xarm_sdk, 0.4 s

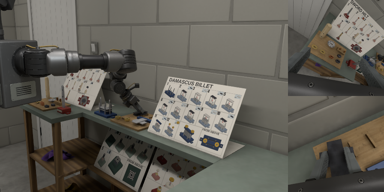R 670 -346 858, 58 -34 -74, -44 -89 6, 35. L 350 426 1175, 73 -23 -64, 2 -93 36, 110. Base. Camera -618 -1226 1306, 81 54 -23, 56 -83 1
right.set_servo_cartesian([669.9, -346.3, 858.4, 175.7, -42.1, -23.5])
right.set_gripper_position(273)
left.set_servo_cartesian([350.0, 426.3, 1175.2, 151.0, -42.6, 21.8])
left.set_gripper_position(850)
base.move(0.0, 0.0, 0.0)

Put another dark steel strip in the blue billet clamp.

right.set_servo_cartesian([670.0, -346.4, 865.3, 176.0, -41.7, -22.8])
right.set_gripper_position(198)
left.set_servo_cartesian([350.7, 426.2, 1175.1, 151.1, -42.6, 21.7])
